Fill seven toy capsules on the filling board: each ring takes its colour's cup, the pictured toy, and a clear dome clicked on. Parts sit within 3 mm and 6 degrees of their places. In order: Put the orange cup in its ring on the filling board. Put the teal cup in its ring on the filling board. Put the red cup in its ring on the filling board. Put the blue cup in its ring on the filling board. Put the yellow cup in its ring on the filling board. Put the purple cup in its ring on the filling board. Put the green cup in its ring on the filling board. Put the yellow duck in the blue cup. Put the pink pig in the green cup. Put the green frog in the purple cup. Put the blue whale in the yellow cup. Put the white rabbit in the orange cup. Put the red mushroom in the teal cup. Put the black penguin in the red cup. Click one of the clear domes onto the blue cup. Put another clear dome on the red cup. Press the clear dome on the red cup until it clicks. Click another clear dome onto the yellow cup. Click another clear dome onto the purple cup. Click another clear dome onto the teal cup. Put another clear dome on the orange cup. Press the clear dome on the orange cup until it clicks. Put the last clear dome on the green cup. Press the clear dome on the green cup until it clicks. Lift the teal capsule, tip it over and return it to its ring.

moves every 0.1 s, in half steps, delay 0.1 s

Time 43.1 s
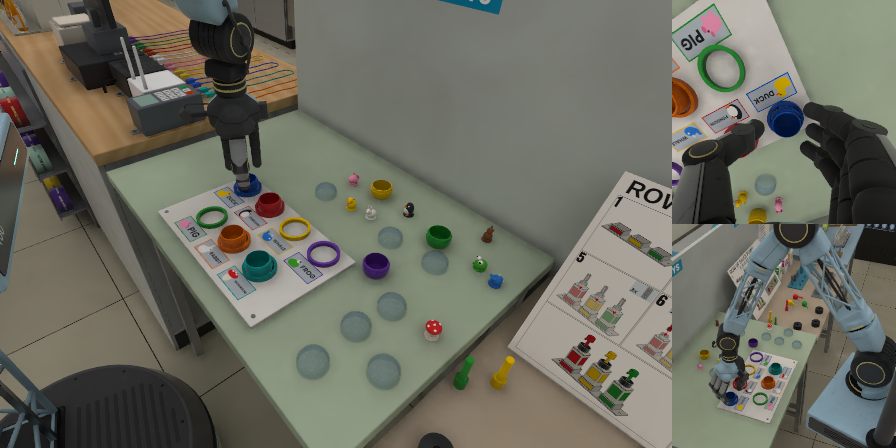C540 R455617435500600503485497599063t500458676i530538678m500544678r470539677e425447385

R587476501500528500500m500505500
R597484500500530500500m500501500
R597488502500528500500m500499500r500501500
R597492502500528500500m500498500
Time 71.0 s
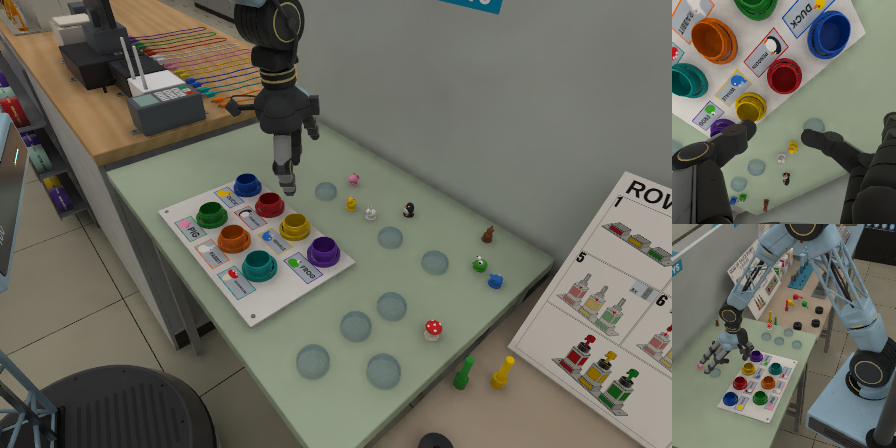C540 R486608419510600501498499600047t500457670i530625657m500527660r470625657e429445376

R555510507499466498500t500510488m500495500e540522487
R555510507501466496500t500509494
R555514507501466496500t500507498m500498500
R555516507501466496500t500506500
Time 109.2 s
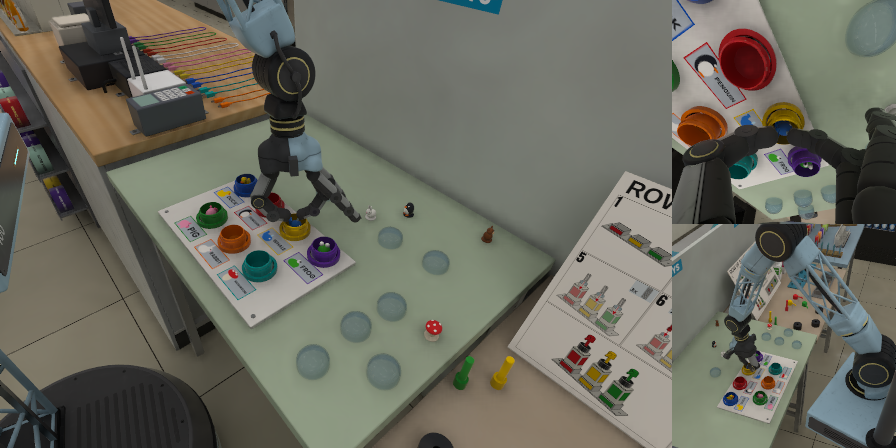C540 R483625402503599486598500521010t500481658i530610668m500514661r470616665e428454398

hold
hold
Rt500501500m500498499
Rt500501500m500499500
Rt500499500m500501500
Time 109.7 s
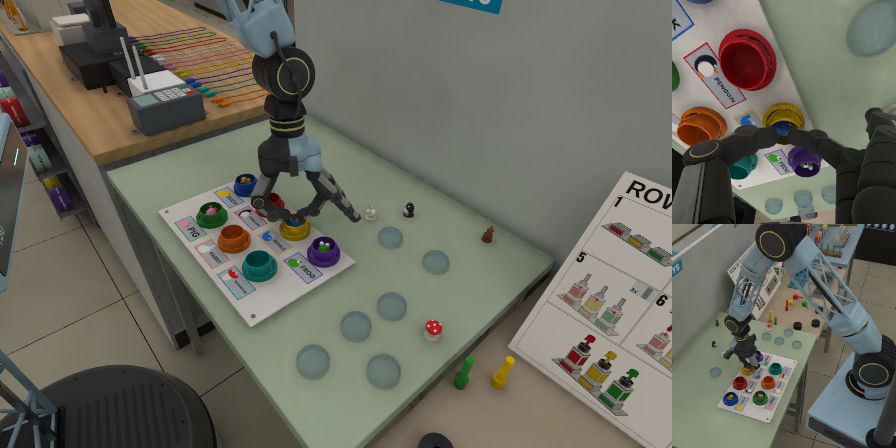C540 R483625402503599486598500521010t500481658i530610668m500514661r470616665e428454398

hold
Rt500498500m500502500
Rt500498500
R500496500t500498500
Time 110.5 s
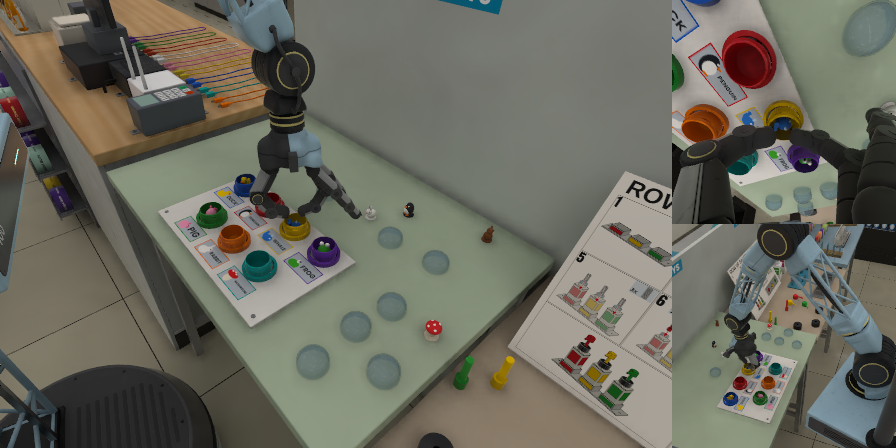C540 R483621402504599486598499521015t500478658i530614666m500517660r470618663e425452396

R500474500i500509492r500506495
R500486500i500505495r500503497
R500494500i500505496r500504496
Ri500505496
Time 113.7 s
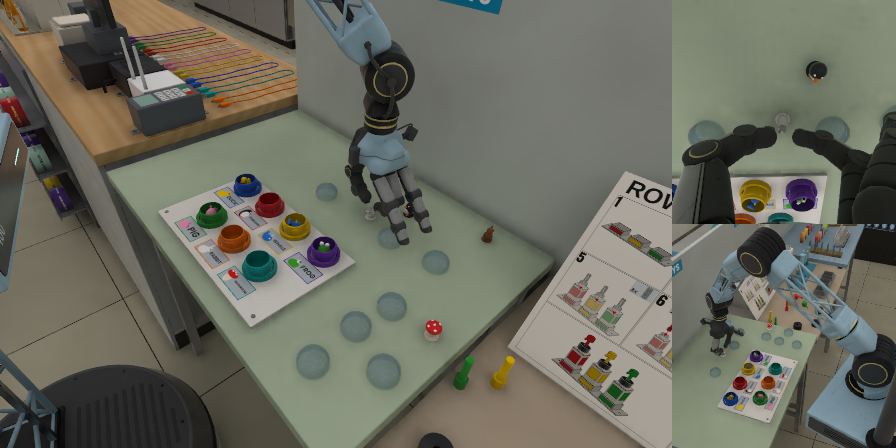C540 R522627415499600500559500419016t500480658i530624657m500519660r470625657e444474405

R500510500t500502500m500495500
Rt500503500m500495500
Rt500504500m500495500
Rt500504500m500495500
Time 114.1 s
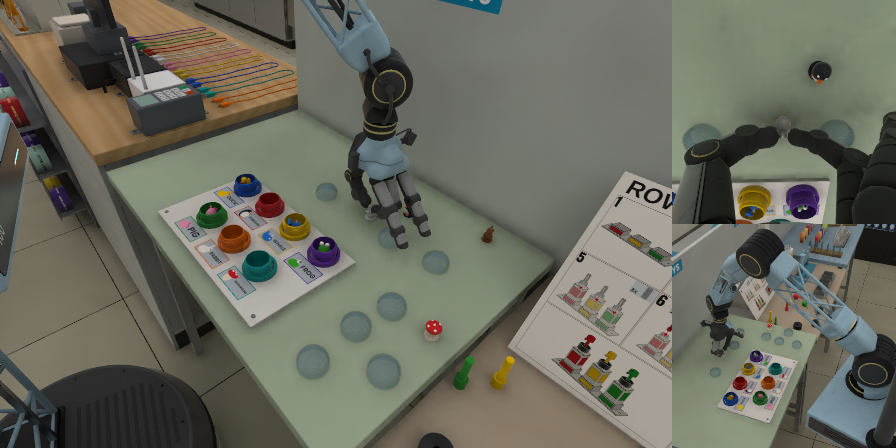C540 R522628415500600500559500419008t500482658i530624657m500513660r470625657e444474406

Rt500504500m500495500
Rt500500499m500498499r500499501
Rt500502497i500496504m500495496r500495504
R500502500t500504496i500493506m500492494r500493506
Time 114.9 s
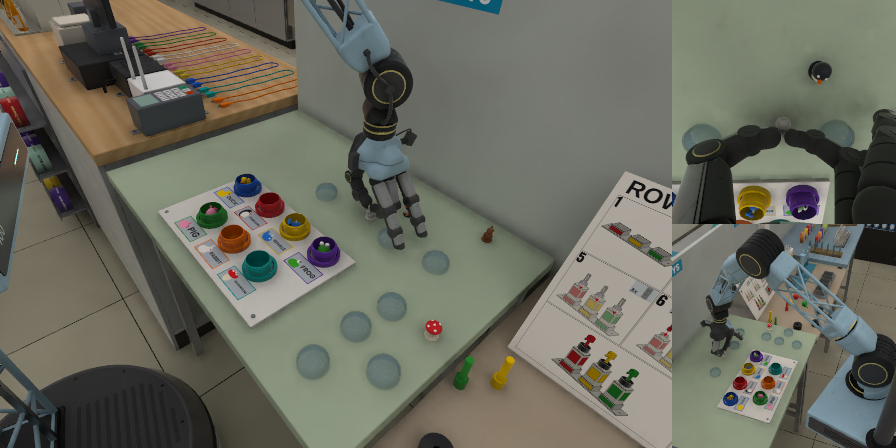C540 R522629415500600500559500419003t500484657i530614665m500511659r470614665e444474406

R500498500t500505498i500492505m500492496r500492505
R500496500i500492505r500492505
R500488500i500494504r500492505
R497480499i500493504r500492505
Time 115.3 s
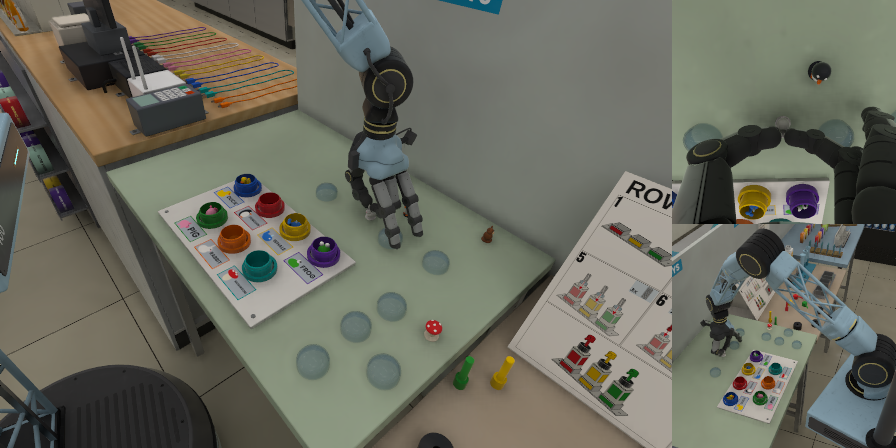C540 R522627415500600500559500419003t500484657i530605672m500511660r470604672e444474405

R491466497500502500500
R481454494500508500500i500498501
R458450486500516500500i500498501r500499500
R434454479500520500500e441448498
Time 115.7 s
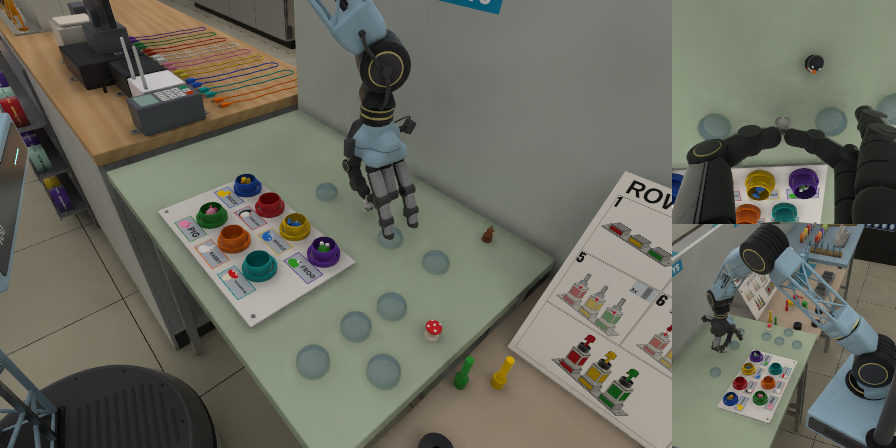C540 R517619414500600500554500416003t500484657i530601674m500511660r470599675e437466404

R419462472500524500500
R413470472500526500500i500498501r500498501
R410480468498526501500
R408486469498526501500
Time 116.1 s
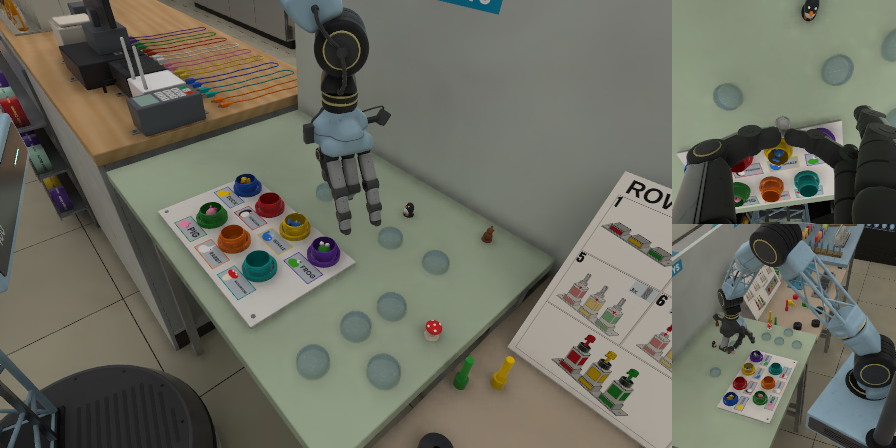C540 R499612407501600500537500407003t500484657i530599675m500511660r470598675e424455402

R406490470499526503500
R407492467499524503500
R407498467501524502500
R406502470500524500500
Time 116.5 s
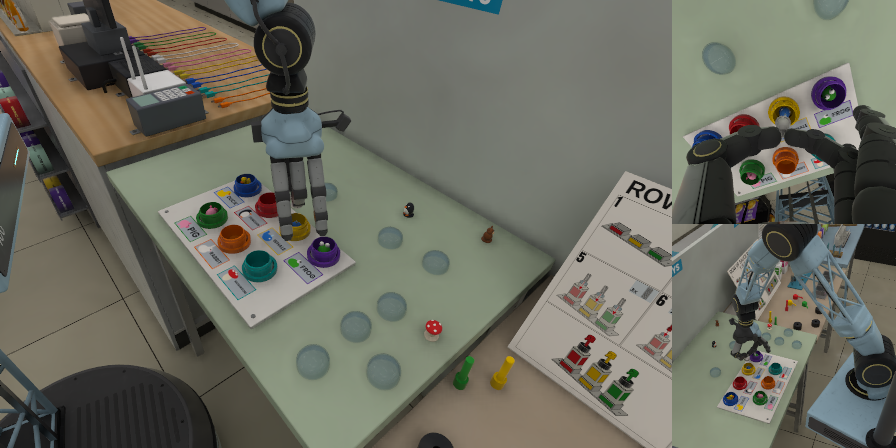C540 R479611400500600501518501402003t500484657i530598675m500511660r470597676e413446397

R407506467498526501500
R410510470499524503500
R422516475499522503500
R438518478498518501500
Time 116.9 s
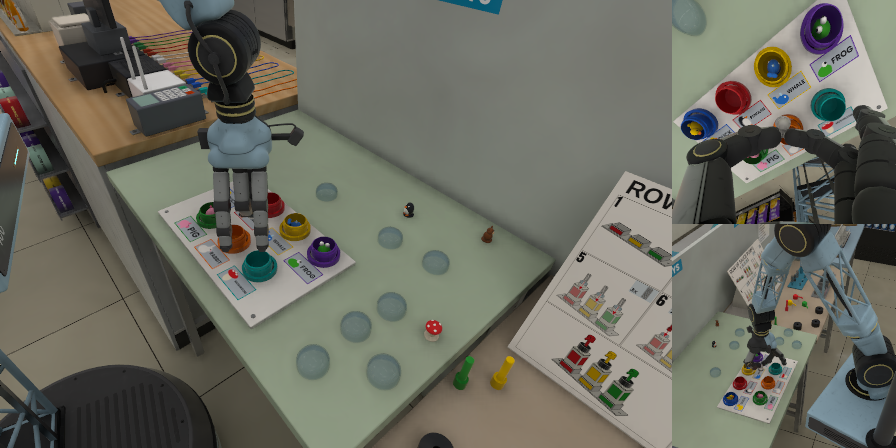C540 R460613394500600500500500400003t500484657i530598675m500511660r470597676e405441394

R457520485500512500500
R474520492
R490514495
R496508499
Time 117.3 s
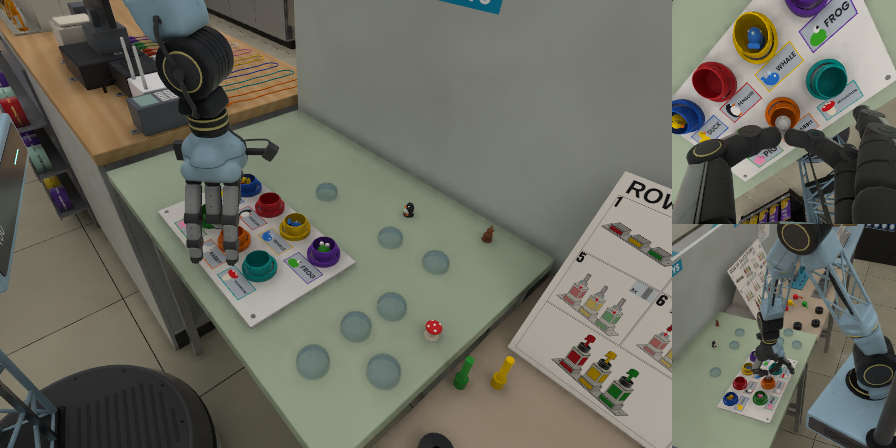C540 R453617392501600500495500400003t500484657i530598675m500511660r470597676e407441393

hold
hold
hold
hold
R500516500
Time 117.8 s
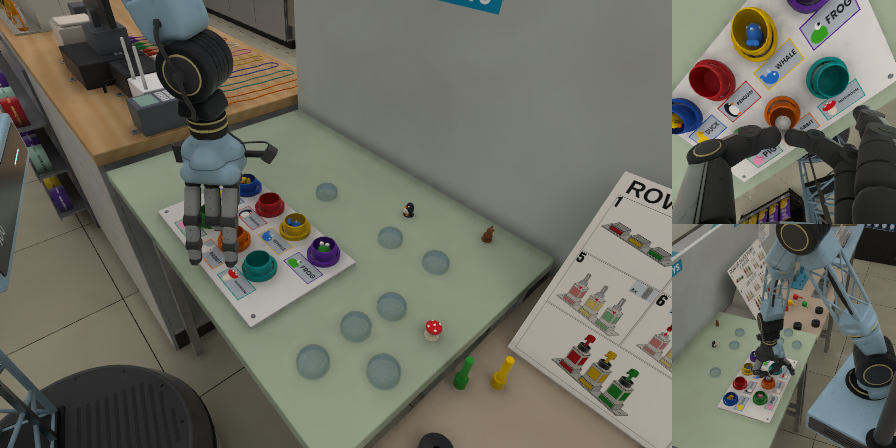C540 R453617392500600500495500400003t500484657i530598675m500511660r470597676e407442393

R502532499
R502536499
R500526500
R497518499
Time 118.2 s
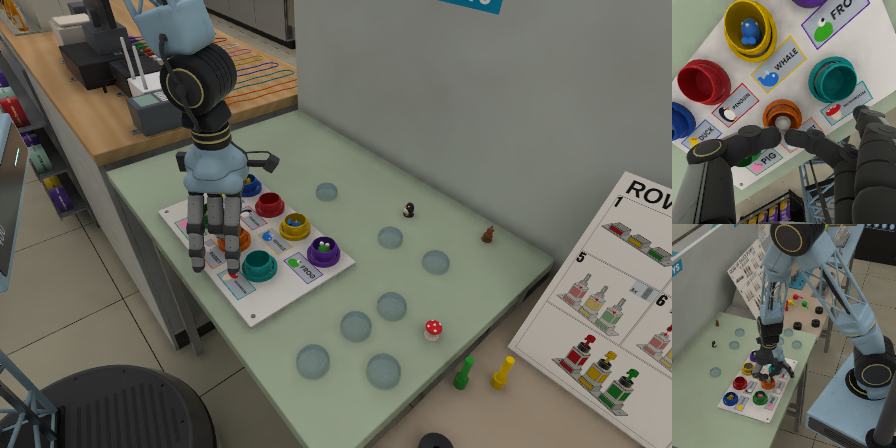C540 R453624392500600500495500400003t500484657i530598675m500511660r470597676e415445394

R500512500
hold
R500502500
hold
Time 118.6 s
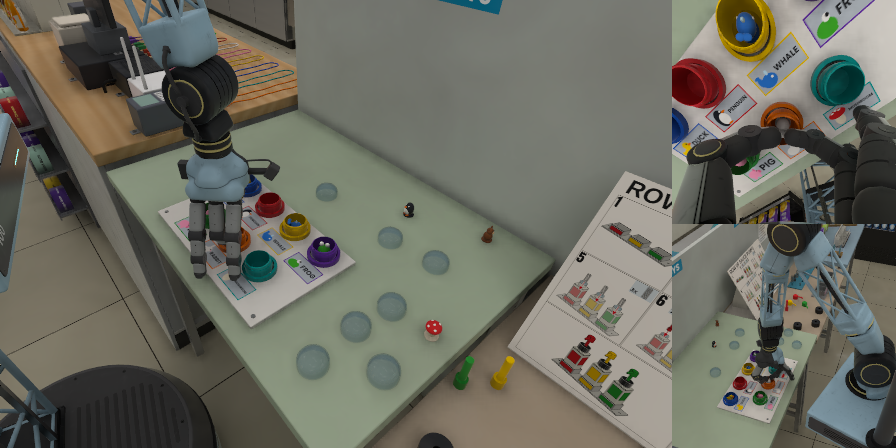C540 R453625392500600500495500400003t500484657i530598675m500511660r470597676e417446394

hold
hold
Rt500503499m500493497r500499500
Rt500501500m500498499
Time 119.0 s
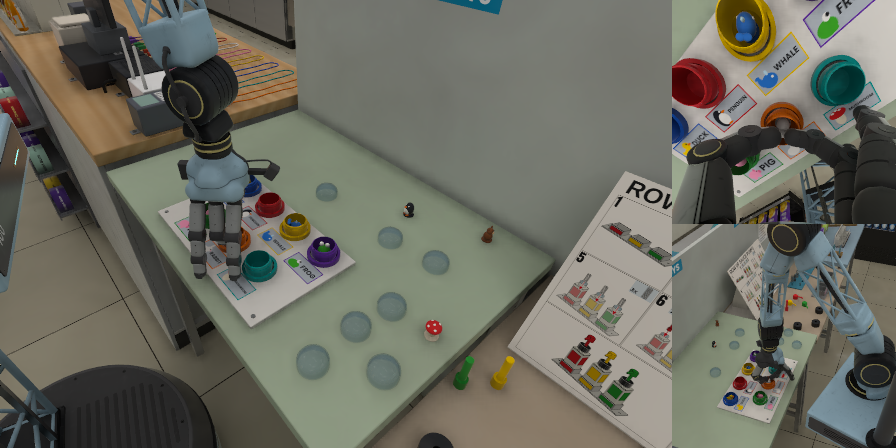C540 R453625392500600500495500400003t500484657i530598675m500511660r470597676e417446394

Rt500499500m500501500r500501500
Rr500501500
Rt500499499
Rt500499500m500501500
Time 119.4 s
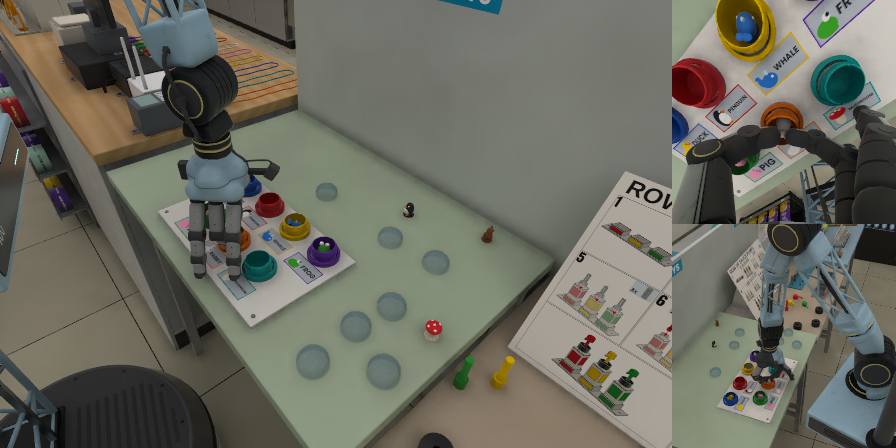C540 R453625392500600500495500400006t500483658i530598675m500512660r470597676e417446394

Rt500498500
Rm500502500
hold
R500494500t500499500
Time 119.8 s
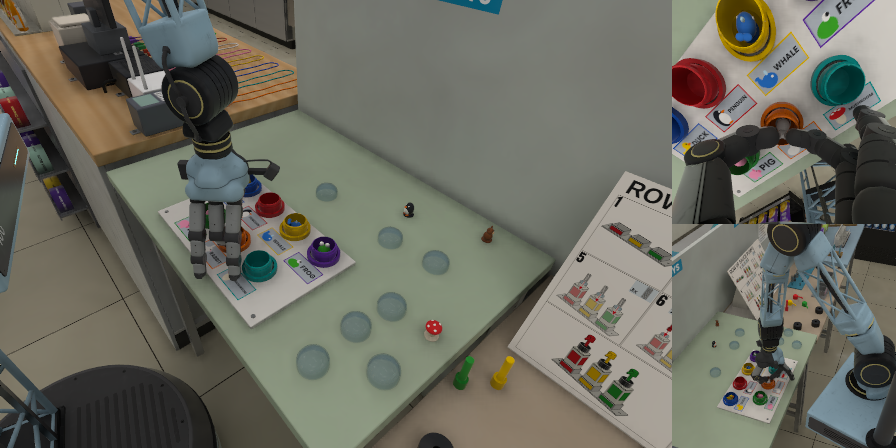C540 R453625392500600500495500400008t500482658i530598675m500513660r470597676e417446394

R500484500m500501500
R498472501t500501500i500510494m500501500r500510494
R500466500i500515491m500501500r500516491
R500470500i500516490r500516490
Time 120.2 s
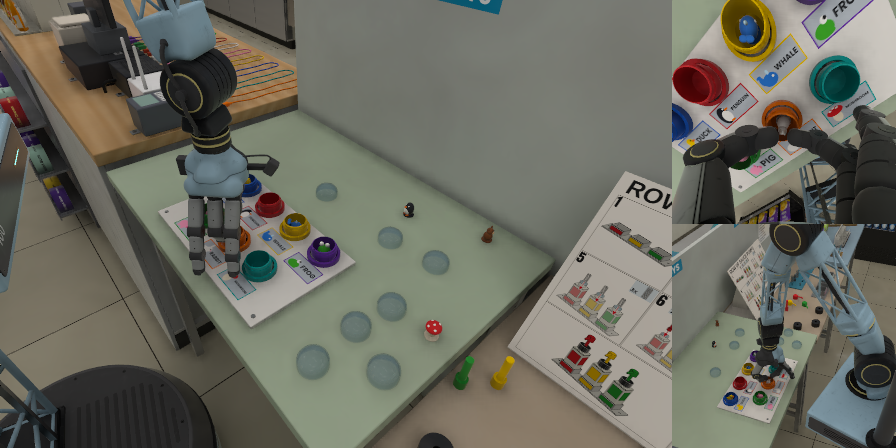C540 R453620392500600500495500400009t500482658i530606671m500514660r470605671e411443394

R500480500i500515489r500514490
R500490500i500512491r500511491
Ri500509493r500513489
Rr500510491
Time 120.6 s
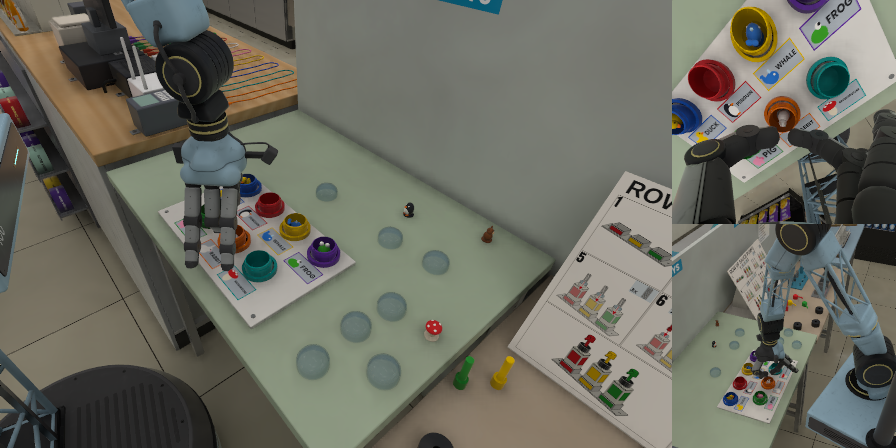C540 R453617392500600500495500400009t500482658i530623659m500515660r470619662e407442393

Ri500502498r500505496
R500498500r500505496
Ri500502498
R502498499t500498500i500503497m500502500r500502498
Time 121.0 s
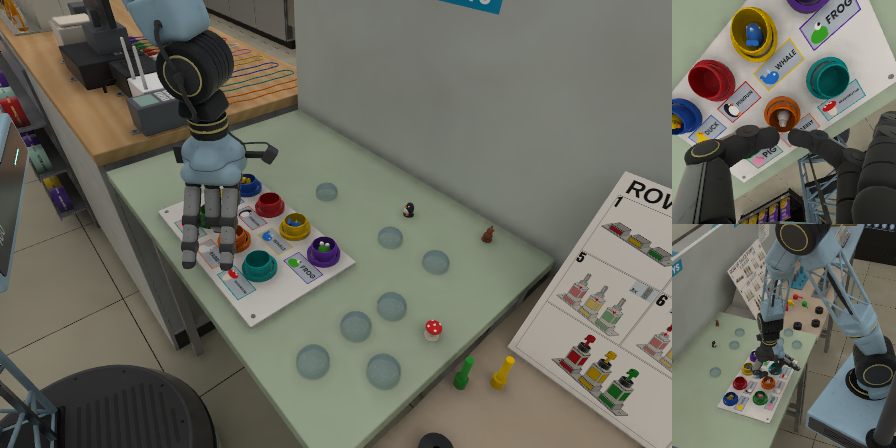C540 R453617392500600500495500400009t500482658i530622659m500515660r470624658e407442393

R513490494t500495500m500506500
R525480486500498500500t500492500m500509500
R546476473500494500500t500489500i500504496m500511500
R567478461500492500500t500488501m500511500
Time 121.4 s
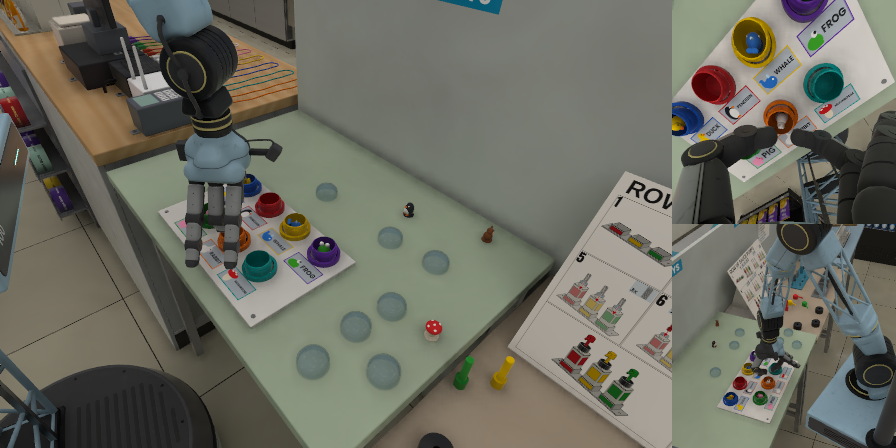C540 R457614390500600500496500400021t500477658i530622660m500521660r470623659e407441391

R583482452498494501500
R588488448498492501500t500495500
R590492448500492500500
R592494447500492500500
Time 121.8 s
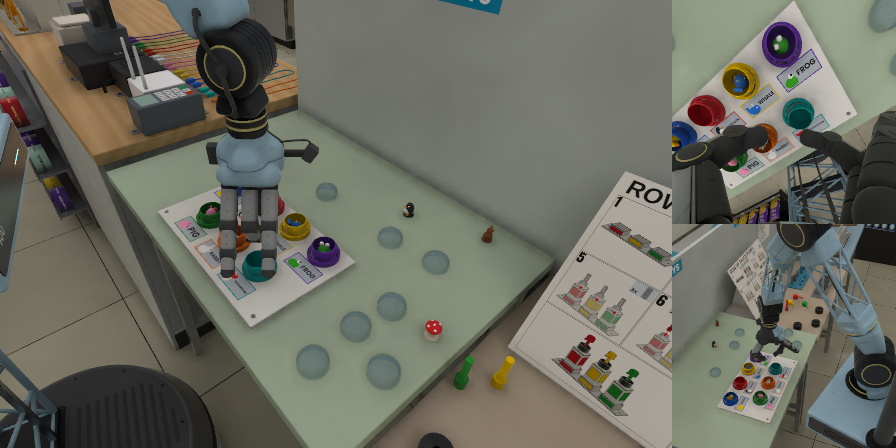C540 R475611379500600500502500400039t500468658i530622659m500530660r470623659e417443388

R592496447500492500500
R591498449500494500500
R593500449499494498500
R592502447499492498500
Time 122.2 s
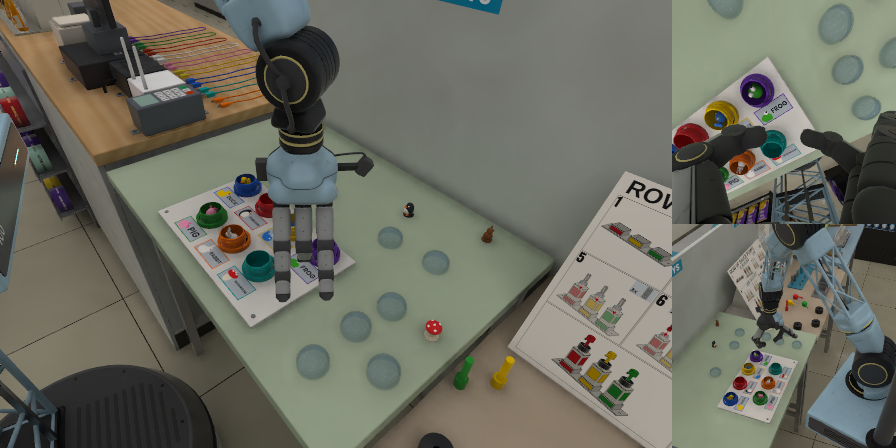C540 R498610367499600500508500400040t500467658i530622659m500531660r470623659e430449385

R590506448499492498500
R590506448499494498500
R591508449499494498500
R591512449502492499500
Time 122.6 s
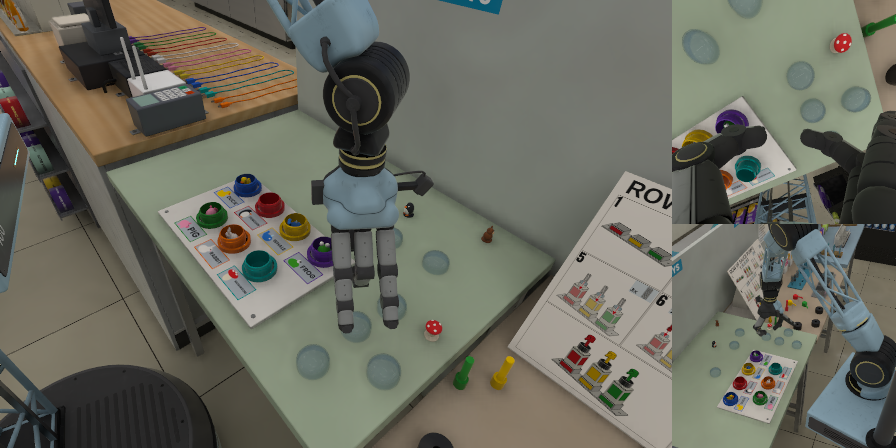C540 R518611355500600499514500401041t500467658i530622659m500531660r470623659e443457380

R590516448502492499500e564548477
R588520448499494498500e560552478
R575522459499494498500e551548477
R558524466
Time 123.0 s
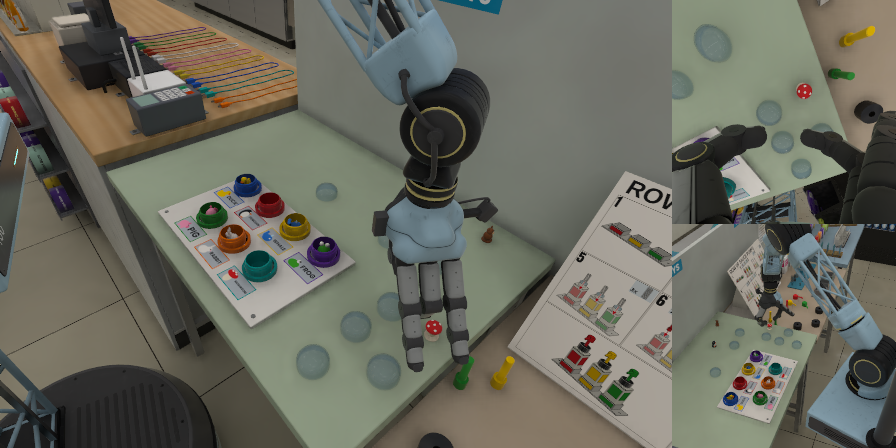C540 R534615346499600500519500402041t500467658i530622659m500531660r470623659e456468375

R539524477499498498500
R523524488
R509516495
R503508497
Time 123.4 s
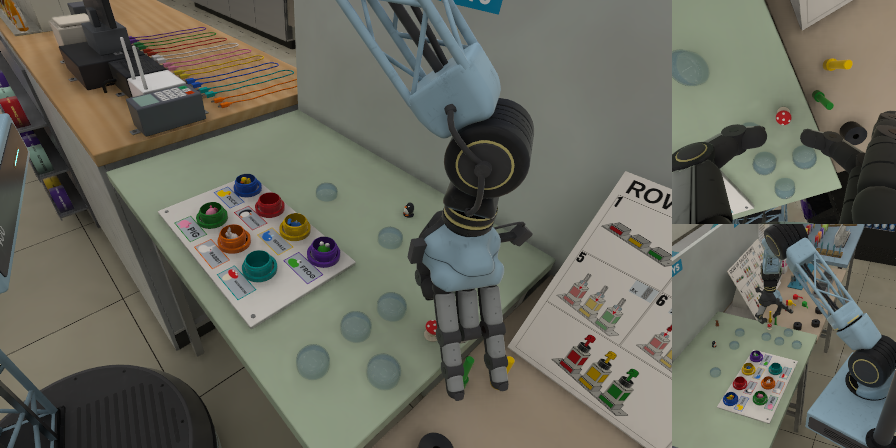C540 R542620342499600500520500402041t500467658i530622659m500531660r470623659e462474373

R500504500
hold
hold
hold
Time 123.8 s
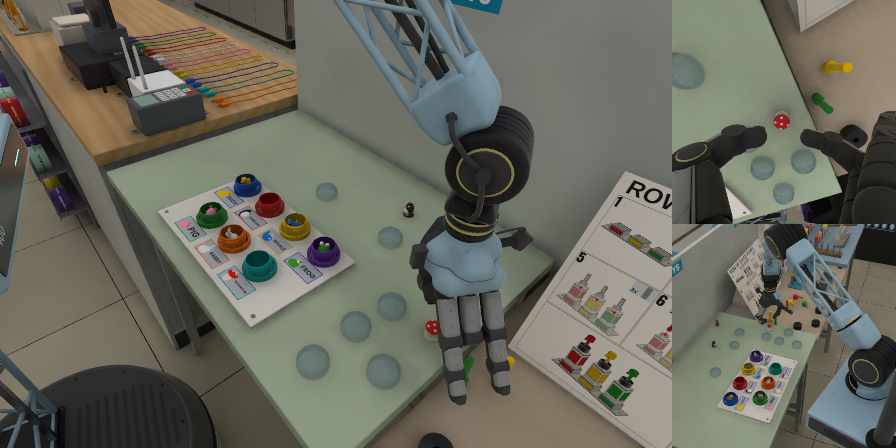C540 R542621342500600500520500402041t500467658i530622659m500531660r470623659e462474373

R498518501t500503500i500503497m500498500r500502498
R497534503t500507500m500495500
R499538503t500506500
R500528500i500503497m500495500
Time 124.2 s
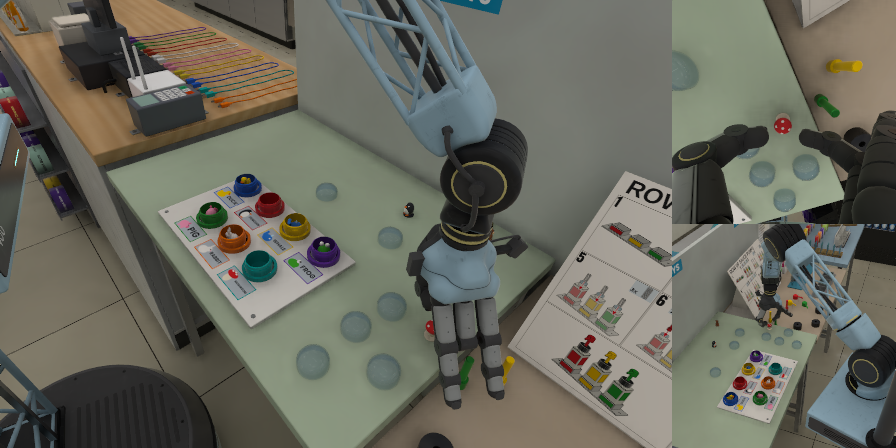C540 R542627342500600500520500402031t500472658i530621660m500526660r470622659e464477373

R498518501t500502500m500495500
R498510501t500502500m500495500
R500504500t500503500m500495500
Rt500503500m500495500
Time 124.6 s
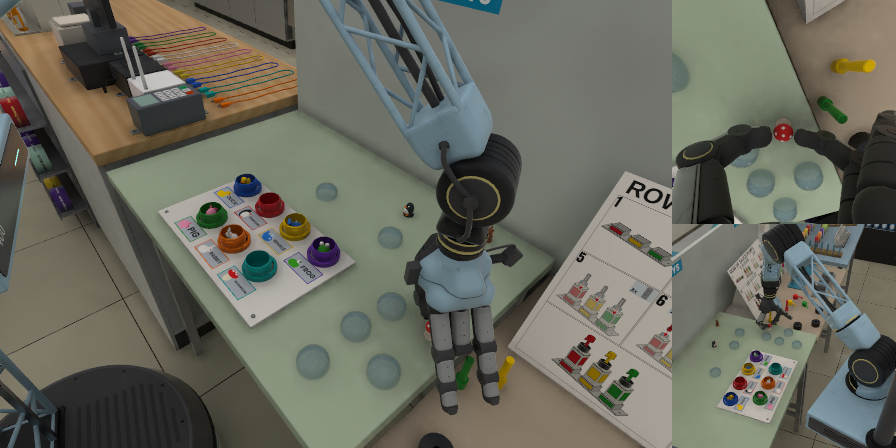C540 R542629342500600500520500402024t500474658i530621661m500521660r470622659e465479373

Rt500504500m500495500
Rt500504500m500495500
Rt500504500m500495500
Rt500500499i500503497m500497499r500502498
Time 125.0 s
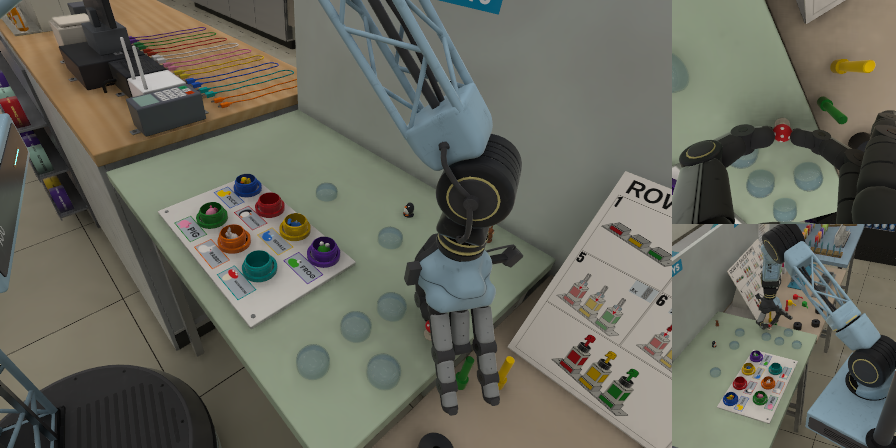C540 R542629342500600500520500402017t500477659i530621661m500517661r470622659e465479373

Rt500501498i500501499m500496497r500499500
Ri500499501r500497502
Rt500504498i500498501m500495498r500497502
Ri500498501m500495498r500499500
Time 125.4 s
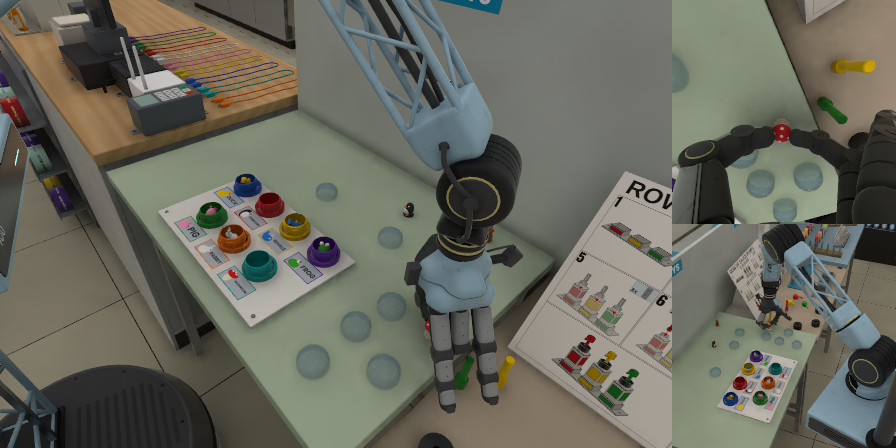C540 R542629342500600500520500402016t500477658i530618663m500516659r470615666e465479373

Rt500505499i500497502m500494498r500501500
R500498500t500505498i500492506m500493497r500501499
R500496500t500505498m500492497r500499500
R500488500t500506498i500492505m500491496r500496503
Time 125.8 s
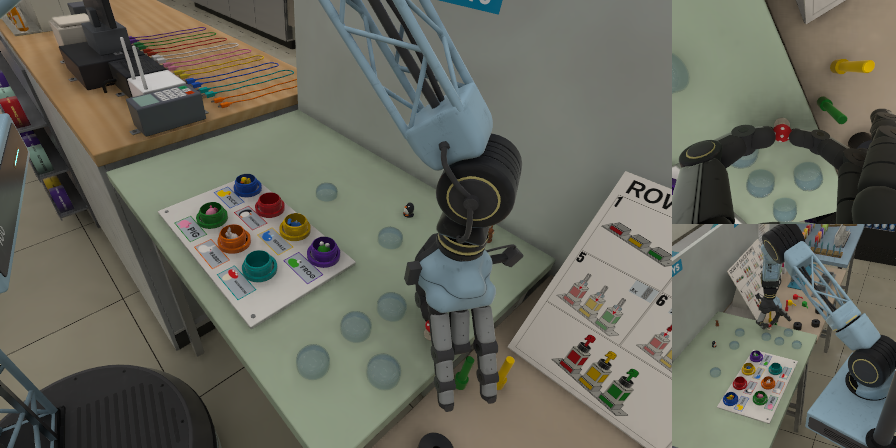C540 R542629342500600500520500402016t500477658i530610668m500516660r470612667e465479373

R498478501i500493504r500492505
R489464506t500506497i500493504m500490495r500492505
R476452510i500492504r500496502
R454448521i500493504r500496502
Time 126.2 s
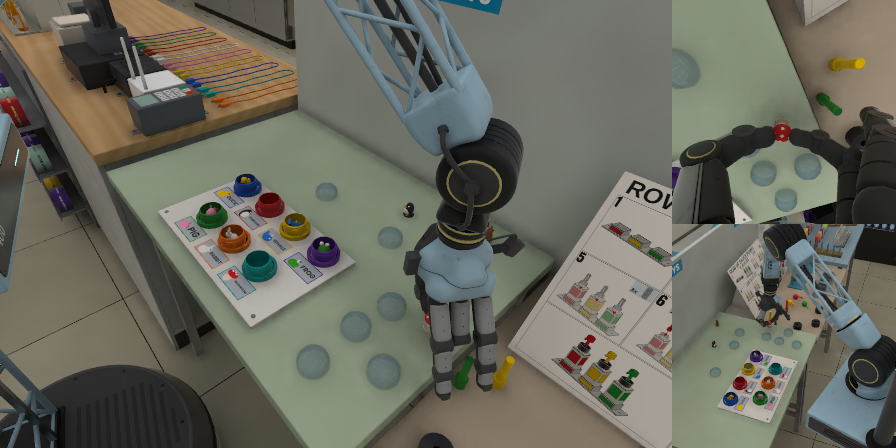C540 R540622343500600500520500402015t500478658i530603673m500516660r470605672e461473374

R432452530i500494503r500495502
R416462538i500495502r500494503
R408470540r500495503
R404478542r500495502
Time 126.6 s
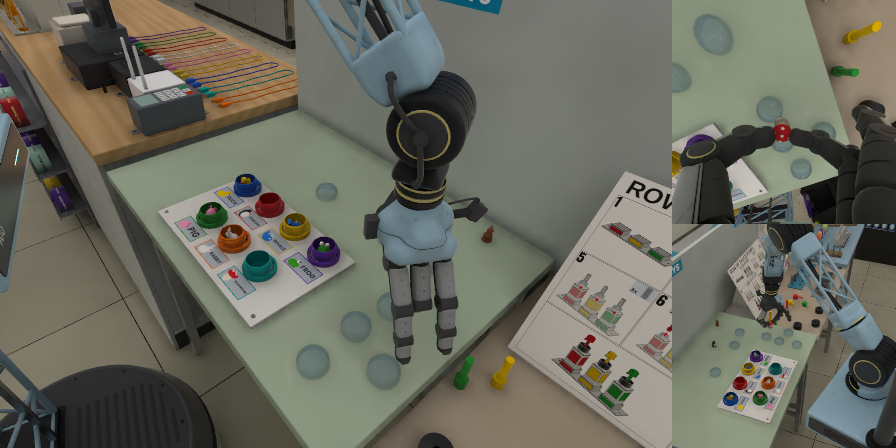C540 R523613351501600500520500402015t500478658i530595676m500516660r470599675e447460377

R405484544
R403490544
R403494544
R402496542
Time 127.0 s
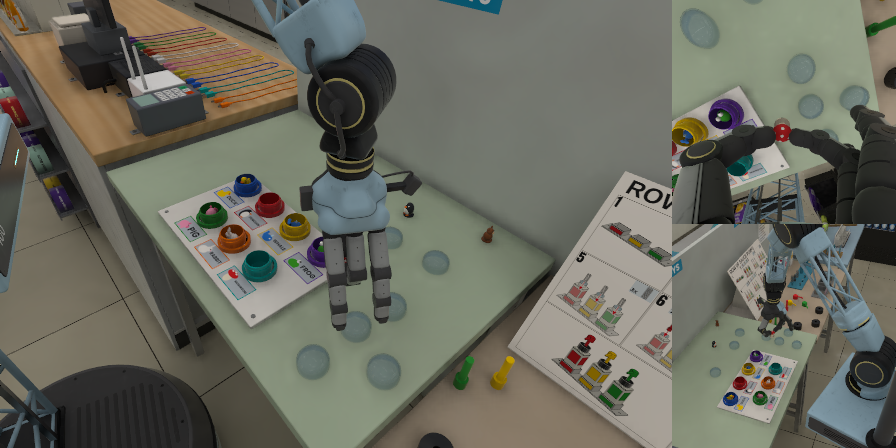C540 R499611361501600500520499402015t500478658i530595676m500516660r470595676e433450380

R402500542
R405506544
R407512543
R419514537
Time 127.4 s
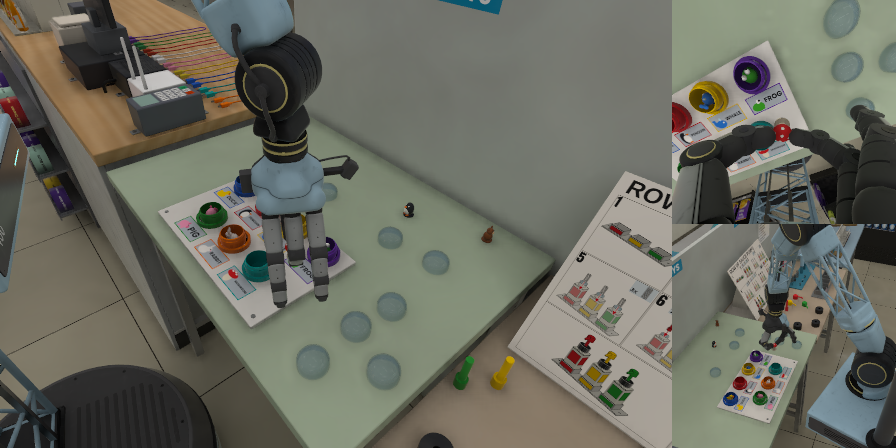C540 R481612369500600499520499402015t500478658i530595676m500516660r470595676e422444382

R435518527
R456520519
R473520513
R487514506
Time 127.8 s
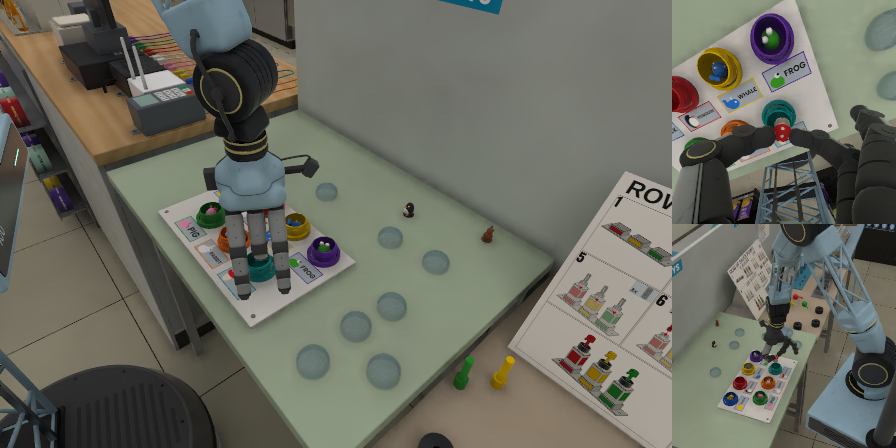C540 R469616374500600499520499402015t500478658i530595676m500516660r470595676e420443383

R494508502
hold
hold
hold
R500516500
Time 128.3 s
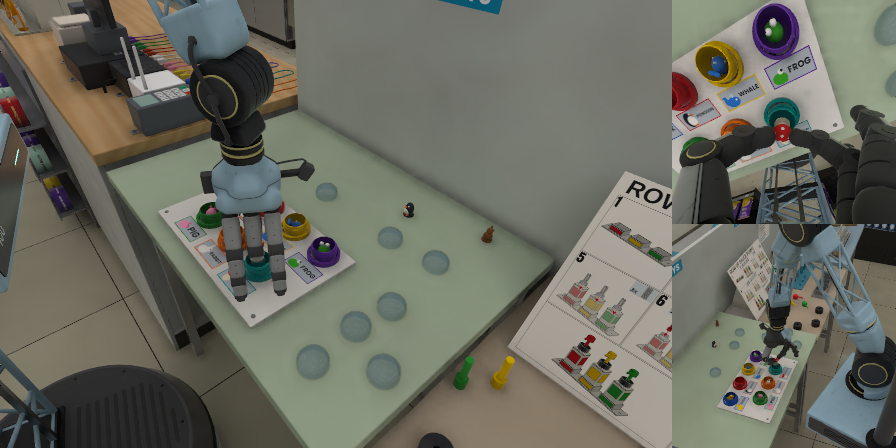C540 R469617374500600500520500402015t500478658i530595676m500516660r470595676e420443383

R498530501
R498534501
R498526501
R500518500
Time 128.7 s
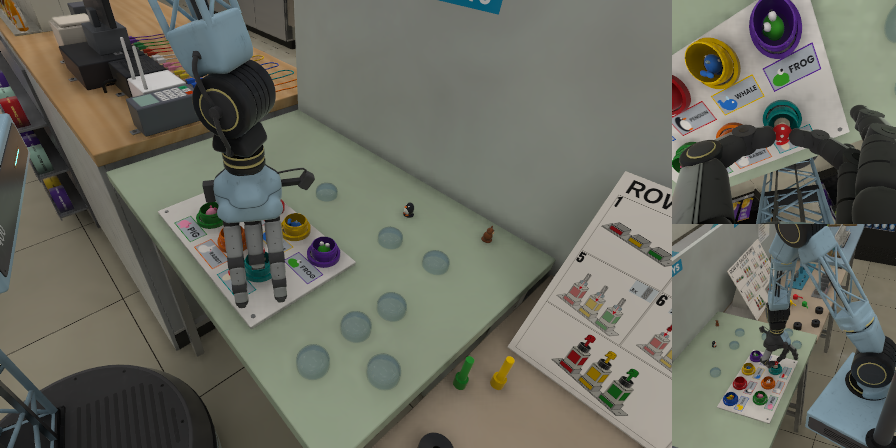C540 R469623374500600499520499402015t500478658i530595676m500516660r470595676e427447384

R500512500
hold
R500502500
hold
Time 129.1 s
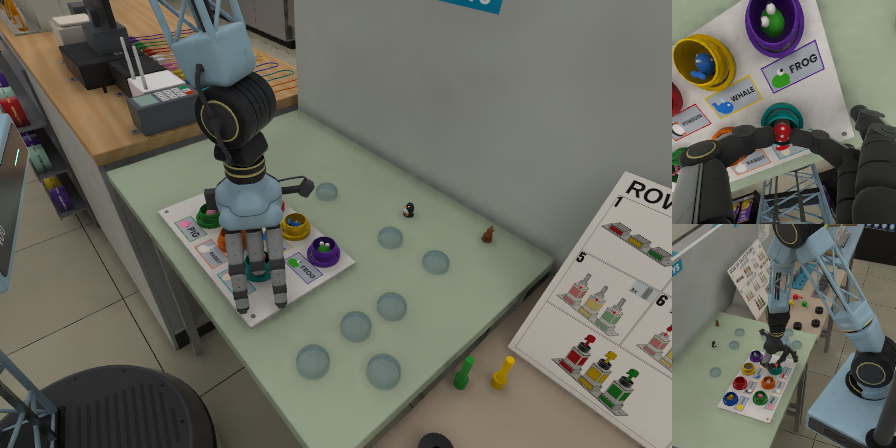C540 R469625374500600500520500402015t500478658i530595676m500516660r470595676e428448383

hold
hold
Rt500504498m500492496r500499500
Rt500501500m500497499r500499500
Rt500499500m500501500r500501500
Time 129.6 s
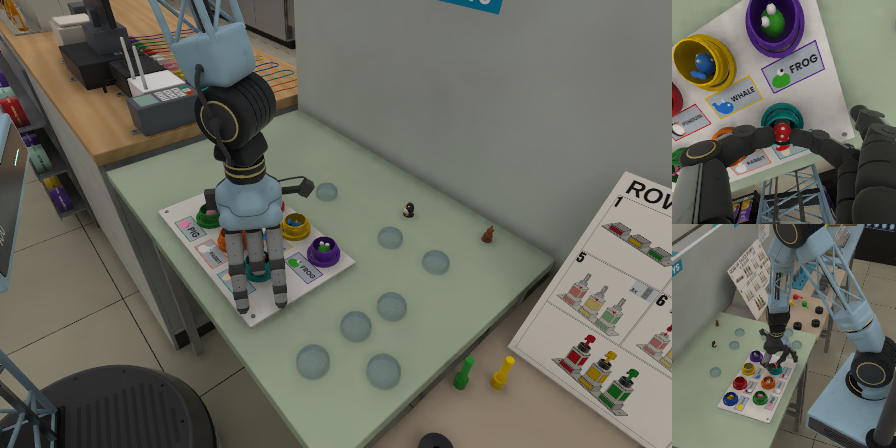C540 R469625374500600500520500402015t500478658i530595676m500516660r470594676e428448383

Rr500501500
Rt500499500m500501500
Rt500498500m500501500
Rm500502500
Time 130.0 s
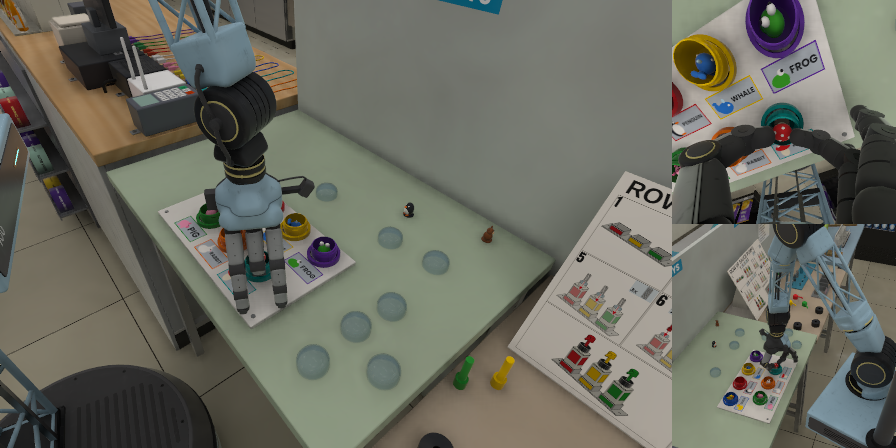C540 R469625374500600500520500402017t500477658i530595676m500517660r470595676e428448383

Rt500498500
R500498500t500498500m500502500
R500492500
R500486500t500501500i500508496m500502500r500508496
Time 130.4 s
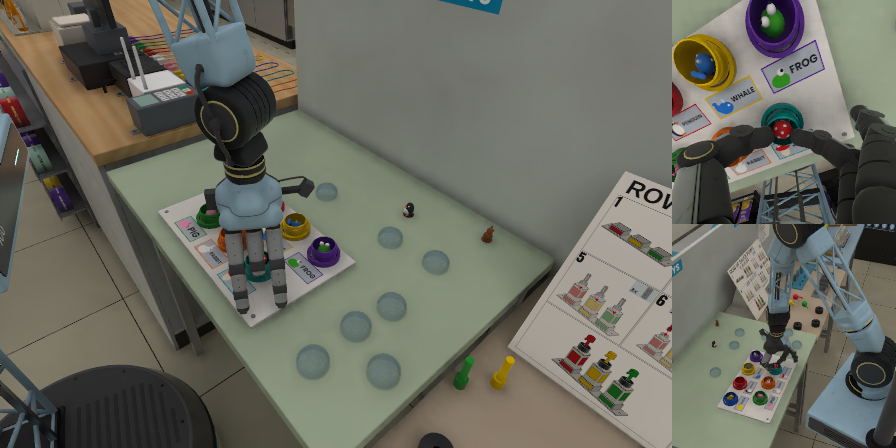C540 R469624374500600500520500402021t500475658i530595676m500519660r470595676e428448383

R500476500t500502500i500516491r500517491
R499468498t500503500i500517490r500517490
R497470499i500516490r500516489
R500480500i500512491r500514490
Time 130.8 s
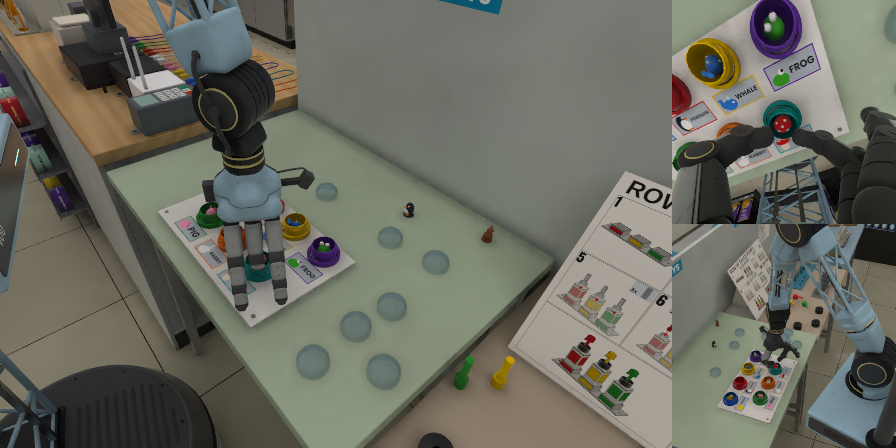C540 R469618374500600500520500402020t500477658i530613666m500521660r470613666e422444383

R500490500i500510492r500511492
Ri500508494
R500498500r500502498
Rr500501499
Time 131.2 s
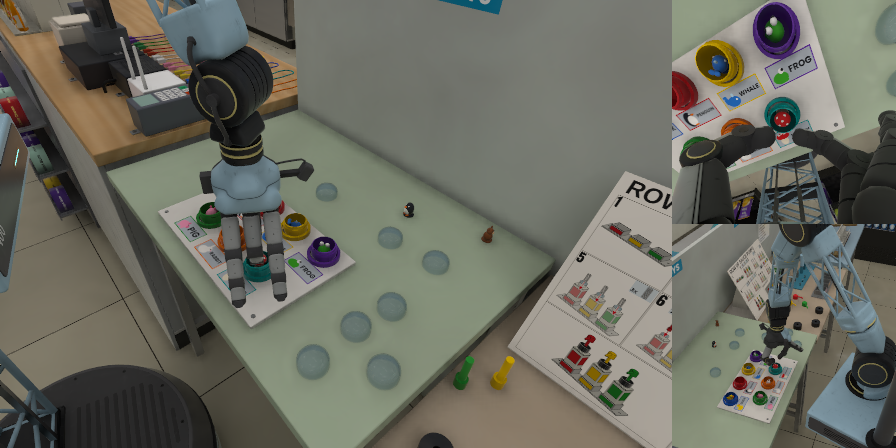C540 R469617374500600500520500402020t500477658i530625657m500521660r470623659e420443383

Rr500502498
Rr500503497
R503498501t500498500m500502500
R510488505t500495500m500505500
R523478513t500493500m500507500r500504496
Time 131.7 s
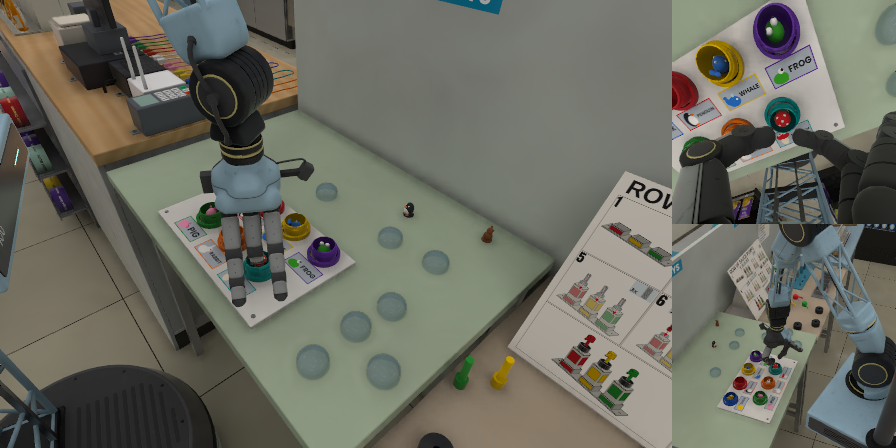C540 R469617374500600500520500402022t500477658i530625657m500522660r470622660e419443384

R544476526500502500500r500504496
R565480538500504500500
R578484546r500504496
R584488551500502500500
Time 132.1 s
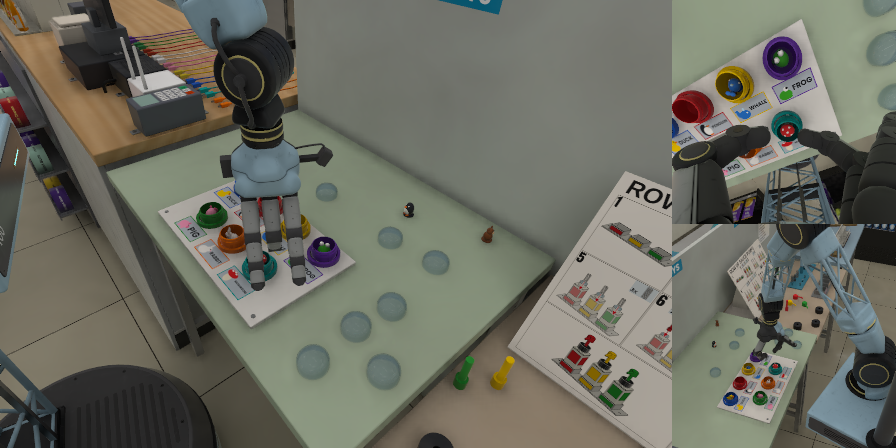C540 R480612381500600500518500402033t500471658i530625657m500528660r470622659e419446390

R588492551502504499500
R588496551
R588498551499504498500e531540543
R586500552e531544543
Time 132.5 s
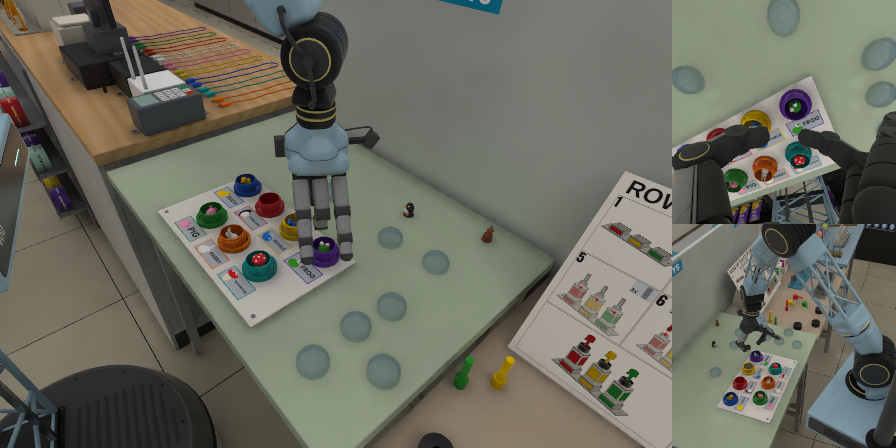C540 R499610392499600500516500401034t500470658i530625657m500528660r470622659e426454398

R587502554501502497500e536546534
R588506551502504499500
R588508549
R588512551501502497500
